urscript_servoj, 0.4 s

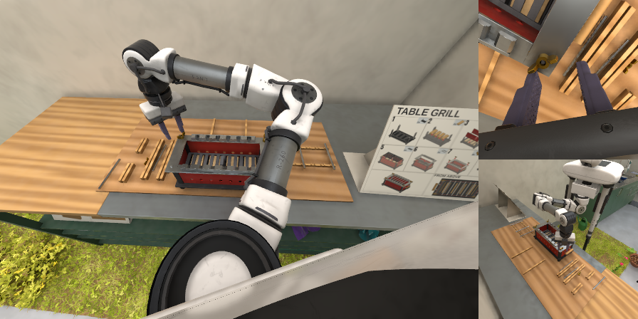R joints 46 103 -77 108 -73 98 39, 690 80 159, 0 1 -100, -43 90 1, 40. Torso joints 612. Base. Head -16 53. Camera 241 -20 536, 58 -17 -80, -28 -96 0
servoj([0.8050, 1.7979, -1.3428, 1.8827, -1.2766, 1.7042, 0.6783])
rq_move(163)
set_torso([0.612])
set_base([0.000, 0.000, 0.0000])
set_head([-0.2804, 0.9214])

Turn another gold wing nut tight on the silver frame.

servoj([0.8815, 1.7799, -1.2918, 2.0278, -1.2617, 1.7184, 0.5389])
rq_move(162)
set_base([0.000, 0.000, -0.0003])
set_head([-0.2783, 0.9200])
